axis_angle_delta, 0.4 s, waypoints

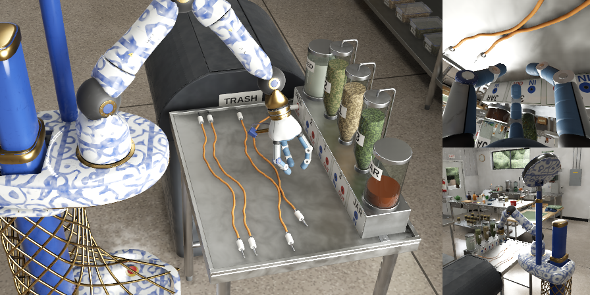R 577 -24 82, 28 -31 -91, 74 67 0, 36, tips 0 -26 147, 23 13 146, -23 13 147. Base. Camera 310 -1308 1205, 4 77 -63, 100 -4 2

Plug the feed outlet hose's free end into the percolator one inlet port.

position: 0.4 -8.9 -1.2; rotation: 0.00 -0.03 -1.00 16.8; gripper: 3.5; thumb: 0.0 0.0 0.0; index: 0.0 0.0 0.0; middle: 0.0 0.0 -0.1
base: 0.0 0.0 0.0
